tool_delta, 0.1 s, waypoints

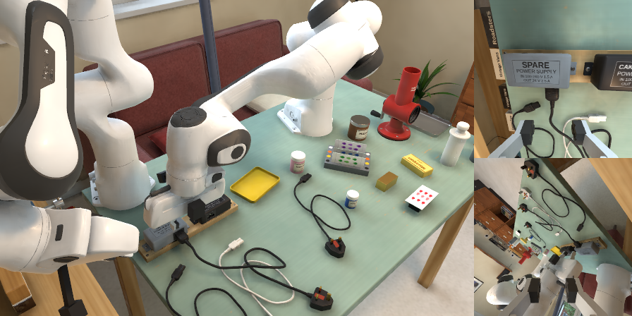R -197 516 418, 58 71 41, -81 53 24, 29. L -117 669 645, -10 100 -2, 76 8 64, 44. Camera 735, 1 60 80, 100 -1 0

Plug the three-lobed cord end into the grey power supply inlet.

R500500500500500500500 L495510475515494500500
